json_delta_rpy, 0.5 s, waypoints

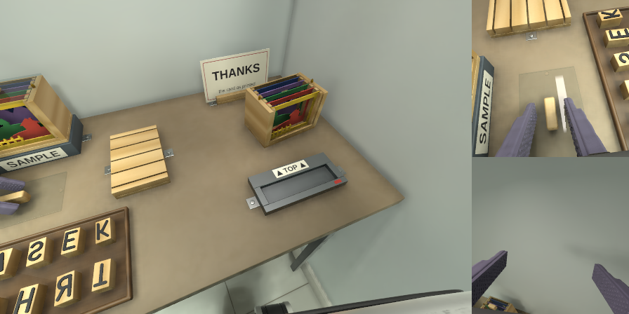R 602 -60 609, 67 64 -37, 53 -77 -36, 128. L 402 392 24, 14 -57 -81, -97 -24 0, 42. Camera 146 -10 386, 63 -8 -77, -13 -99 0

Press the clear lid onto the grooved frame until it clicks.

{"right": {"position": {"x": 0.0, "y": -0.1, "z": 0.0}}, "left": {"position": {"x": 0.1, "y": -0.4, "z": -0.1}, "grip": 0.00}}
